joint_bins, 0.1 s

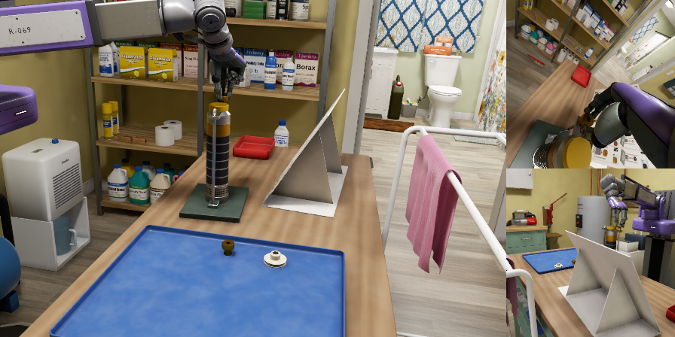R joints -15 98 112 33 -82 -66, 620 266 285, 1 0 -100, 15 99 0, 19, tips 14 30 122, 23 65 122, 6 64 123, -8 29 64, -17 31 57. Torso joints 705. Base. Camera 908 -838 503, -17 92 -34, 98 19 5

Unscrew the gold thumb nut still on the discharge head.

128 128 128 128 128 128 13 128 128 128 128 128 128 128 128 128 128 128 128 128 128 128 128 128 128 128
